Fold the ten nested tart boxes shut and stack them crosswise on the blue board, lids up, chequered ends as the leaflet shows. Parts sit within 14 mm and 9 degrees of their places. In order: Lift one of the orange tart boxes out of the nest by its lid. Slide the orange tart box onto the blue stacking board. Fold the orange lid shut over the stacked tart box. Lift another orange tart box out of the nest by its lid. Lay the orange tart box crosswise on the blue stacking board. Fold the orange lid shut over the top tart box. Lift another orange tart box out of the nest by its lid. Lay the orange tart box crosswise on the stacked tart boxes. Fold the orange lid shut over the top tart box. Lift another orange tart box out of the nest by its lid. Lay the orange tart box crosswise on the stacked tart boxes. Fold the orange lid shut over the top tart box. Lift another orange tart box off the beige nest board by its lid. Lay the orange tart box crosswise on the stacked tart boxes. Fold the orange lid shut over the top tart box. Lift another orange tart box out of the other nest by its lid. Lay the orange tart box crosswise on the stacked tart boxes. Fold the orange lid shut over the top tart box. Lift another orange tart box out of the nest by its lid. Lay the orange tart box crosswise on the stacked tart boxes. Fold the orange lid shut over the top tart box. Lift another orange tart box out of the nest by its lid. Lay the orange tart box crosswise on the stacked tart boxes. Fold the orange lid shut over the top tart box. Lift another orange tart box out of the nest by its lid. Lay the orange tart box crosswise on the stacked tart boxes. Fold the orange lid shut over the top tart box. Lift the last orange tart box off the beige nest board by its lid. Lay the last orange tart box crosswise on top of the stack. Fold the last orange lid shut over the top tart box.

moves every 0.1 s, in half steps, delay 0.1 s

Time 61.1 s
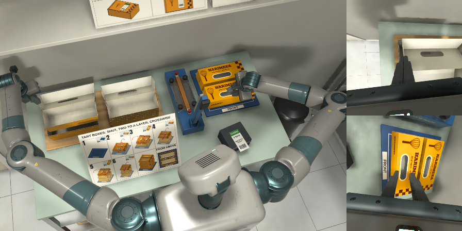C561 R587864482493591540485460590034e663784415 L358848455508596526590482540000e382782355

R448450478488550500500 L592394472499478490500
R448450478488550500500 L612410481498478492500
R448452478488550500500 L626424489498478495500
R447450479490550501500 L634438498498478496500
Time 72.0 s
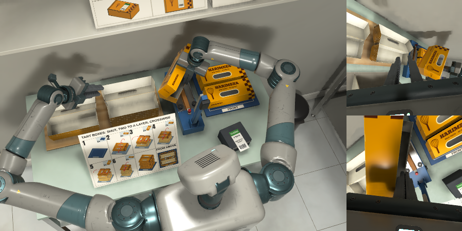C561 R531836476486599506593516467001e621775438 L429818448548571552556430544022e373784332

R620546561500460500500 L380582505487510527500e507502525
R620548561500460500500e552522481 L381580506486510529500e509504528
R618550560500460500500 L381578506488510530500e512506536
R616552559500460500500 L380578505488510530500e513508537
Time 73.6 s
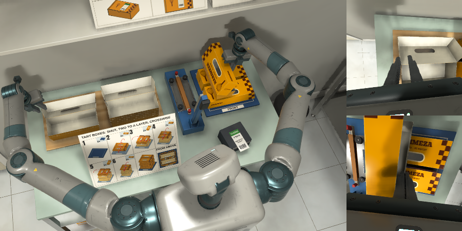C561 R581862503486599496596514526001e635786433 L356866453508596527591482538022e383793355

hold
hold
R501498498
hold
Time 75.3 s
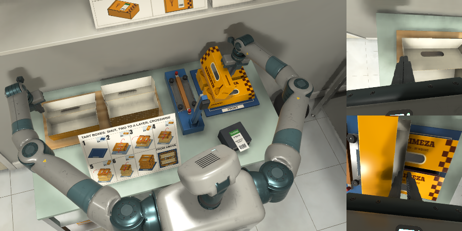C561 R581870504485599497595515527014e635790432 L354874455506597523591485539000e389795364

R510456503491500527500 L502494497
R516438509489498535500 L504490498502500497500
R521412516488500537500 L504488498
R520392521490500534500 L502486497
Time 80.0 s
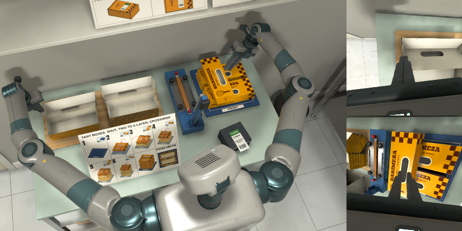C561 R580853506459591488587542525014e635788432 L354872455509597524590482539000e389794364

hold
hold
R499498497
hold
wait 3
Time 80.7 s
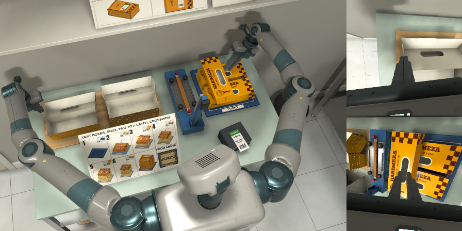C561 R580853506459591488587542525014e635788432 L354872455509597524590482539000e389794364

R502498497
hold
L504496498499500502500
L504492498500500504500
L505488496499500506500
L505488496499500506500
L505492496499500506500
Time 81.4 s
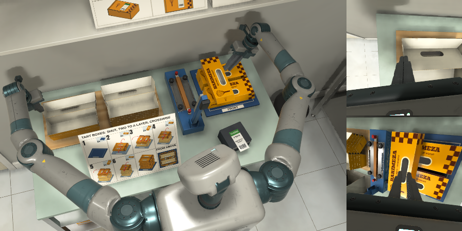C561 R580853506459591488587542525014e635788432 L354871455507597523591485539000e388794363

L504494498499500506500
L504496498
L504496498500500504500
L504496498500500504500
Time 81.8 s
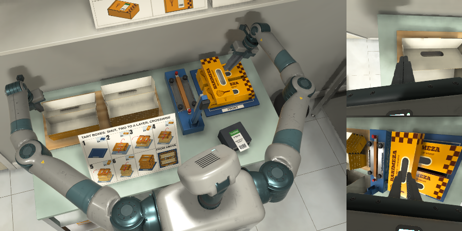C561 R580853506459591488587542525014e635788432 L355871455504597523591487539000e388793362

L504496498499500506500
hold
L502502497501500498500
L500506496503500490500
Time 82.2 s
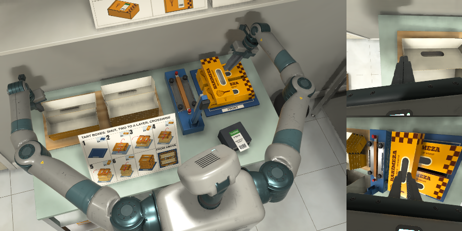C561 R580853506459591488587542525014e635788432 L355871455502597522591490539000e387793362

L500508496502500488500
L500506496501500489500
L502506497502500492500
L502504497503500495500
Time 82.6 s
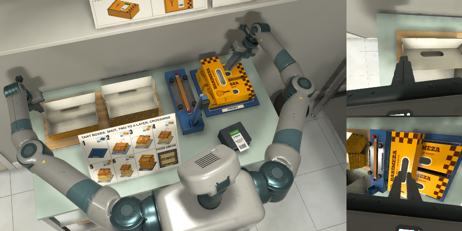C561 R580853506459591488587542525014e635788432 L354872455508597523591484539000e389795364

L502504497503500495500
hold
L502482497500500500500
L504462498499500506500
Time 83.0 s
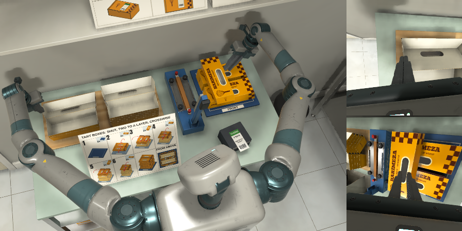C561 R580853506459591488587542525014e635788432 L354873455510597524590481539000e389795364

L506442497e489468496
L511436497
L513442498
L513456498
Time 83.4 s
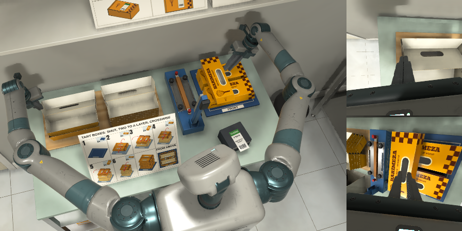C561 R580853506459591488587542525014e635788432 L355864455507597524591484539000e386790361

hold
hold
L504494498
hold
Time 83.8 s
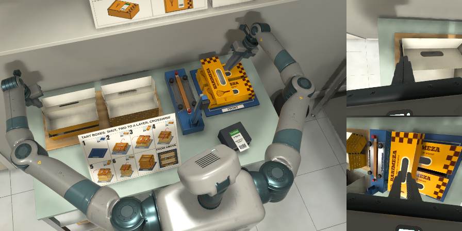C561 R580853506459591488587542525014e635788432 L356861456507597524591484539000e386789361

hold
hold
R491482488501506498520e505488498 L503472495499500497500
R477462476502514497500e527476490 L504444493499498497500
R462436458503526495500e543468485 L513406485500494496500
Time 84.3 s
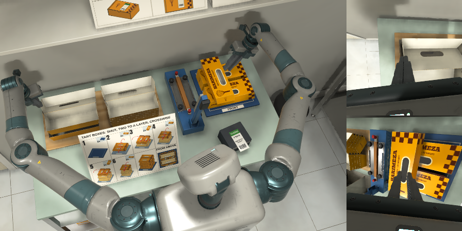C561 R578851505460591490588541522034e637787432 L356858456508597523591484539000e385787361

R449416444501534494500e550458478 L525382475501490494500
R442404432502538492500e539456483 L552374470502488492500
R437398429500542491500e527448488 L578382473502488492500
R436398431500542491500 L603400480501486494500
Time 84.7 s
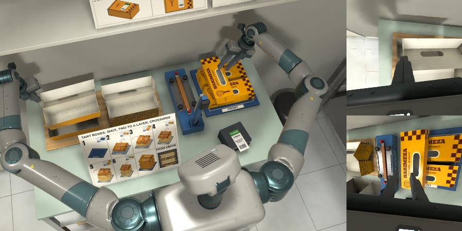C561 R569837495463593499593537505034e646779428 L363839452509596525587480544000e380780352

R436400431498544492500 L623418487500486496500
R434402430498544492500 L636434492499486497500e494476487
R432404429498544492500 L643444496500488500500
R428408425498544492500 L645452500500488500500
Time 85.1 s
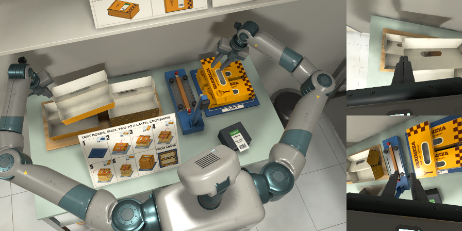C561 R559821485469595507593532482034e646770428 L383828451507596526583480551000e378775348

R423414424496544491500 L647460500500488500500
R415424422493544492500 L649464504500488500500
R409434421493544492500 L648466506500490500500e525482549
R403448420493544492500 L647466508499490502500
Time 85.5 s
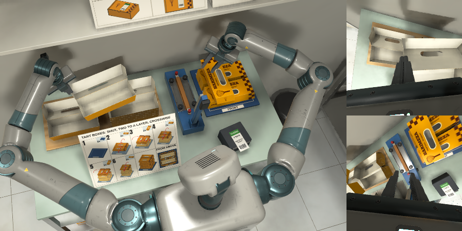C561 R545808473476596512587527458034e638761431 L406822452505596527580480557000e380773353

R397460418493544492500 L647466508499490502500
R392476418493544492500 L647466508499488502500
R390486419492542491500e378456529 L647464508499488502500
R388498422491542492500e373462525 L646462509499488502500e562470586
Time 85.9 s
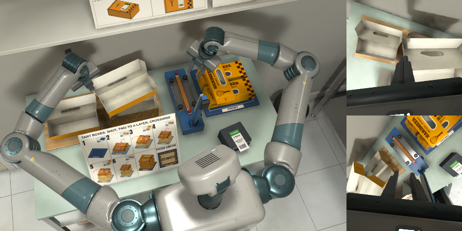C561 R528804460484598513575521438034e621753436 L429817453501596527576482562000e387770363

R393504425492540493500 L645462511497490501500e570468588
R408508436494534494500 L644462513497490501500e579464591
R428508448496526495500 L640462513497490501500
R456506468497516498500 L622466512499492502500
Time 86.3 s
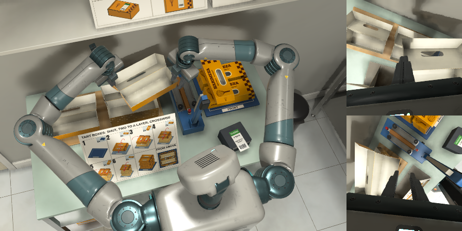C561 R512805449491599512562515423034e603748438 L452811456498597525572484567000e398764377

R480502482 L597474507499494502500
L563482503
hold
L512494500
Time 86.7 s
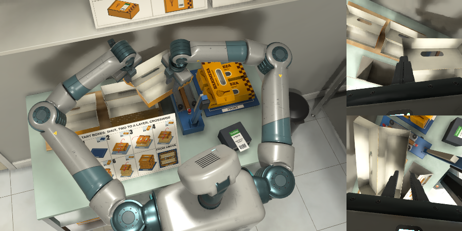C561 R510805448491599511559514421034e600747439 L464808457496597524571485569000e406761384

hold
R499498497 L501498498
hold
hold
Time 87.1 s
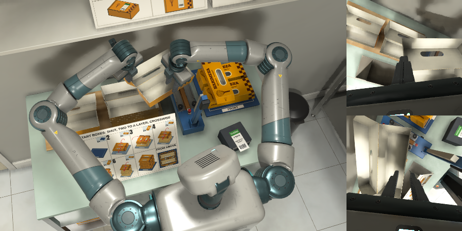C561 R509805447491599511559514421034e600747439 L465808457497597525571485569000e406761385

hold
L503498499
hold
L500498500500498500500
L501498498
hold
